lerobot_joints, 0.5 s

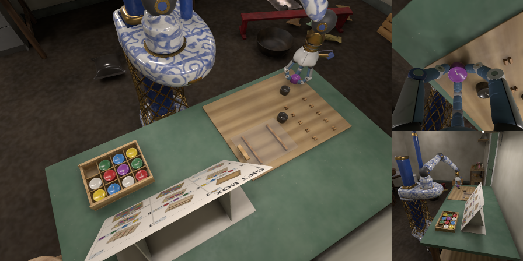R joints -78 61 -29 82 36 46 96, 340 464 810, 1 0 -100, 50 -87 1, 35, tips 0 -26 146, 22 13 146, -22 12 146. Torso joints 568. Base. Camera 754 -242 1511, -46 25 -85, 47 88 0
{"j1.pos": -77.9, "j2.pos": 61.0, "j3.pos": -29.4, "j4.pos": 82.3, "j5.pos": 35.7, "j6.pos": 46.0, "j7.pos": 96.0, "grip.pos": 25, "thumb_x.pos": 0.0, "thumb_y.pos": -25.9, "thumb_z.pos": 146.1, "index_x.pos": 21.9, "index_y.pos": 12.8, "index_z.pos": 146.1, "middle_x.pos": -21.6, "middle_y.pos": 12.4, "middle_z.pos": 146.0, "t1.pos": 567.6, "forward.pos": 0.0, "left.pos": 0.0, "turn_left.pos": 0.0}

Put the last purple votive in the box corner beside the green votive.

{"j1.pos": -78.0, "j2.pos": 60.5, "j3.pos": -29.6, "j4.pos": 82.4, "j5.pos": 35.5, "j6.pos": 46.3, "j7.pos": 96.1, "grip.pos": 12, "thumb_x.pos": 0.0, "thumb_y.pos": -12.0, "thumb_z.pos": 141.1, "index_x.pos": 4.1, "index_y.pos": 2.3, "index_z.pos": 138.0, "middle_x.pos": -3.6, "middle_y.pos": 2.7, "middle_z.pos": 137.6, "t1.pos": 567.6, "forward.pos": 0.0, "left.pos": -0.1, "turn_left.pos": 0.0}
